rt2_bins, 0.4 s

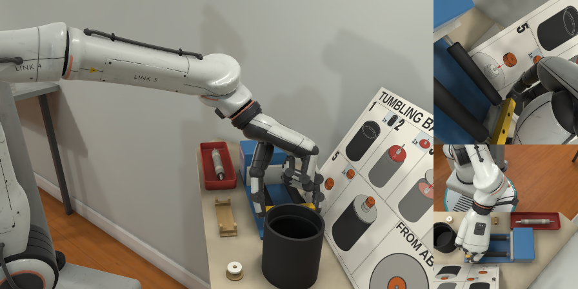R 497 269 59, 17 -38 -91, 92 39 1, 64, tips 18 8 177, 20 122 178, 9 64 89, -14 61 79, -31 59 72. Camera 535 -345 487, -27 86 -43, 96 29 -1

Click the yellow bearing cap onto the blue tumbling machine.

0 129 128 134 128 128 131 163 127 117 130 128 137 130 128 128 128 128 128 128 128 128 128
